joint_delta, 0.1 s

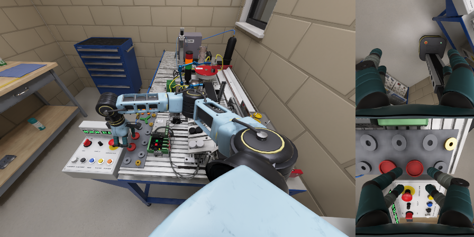R joints 72 31 -75 89 -106 95 104, 507 -121 86, 0 0 -100, -66 75 0, 42, tips 19 -29 131, 19 30 131, -19 29 131, -19 -29 131. L joints 116 73 -86 116 -70 111 -42, 379 302 304, 0 0 -100, 0 -100 0, 112, tips 19 66 131, 19 -66 131, -19 -66 131, -19 66 131. Torso joints 750. Base. Head -46 46. Camera 110 -57 571, 48 -50 -72, -72 -70 0

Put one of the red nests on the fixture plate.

R497500498498497496499501t500500500i500500500m500500500r500500500
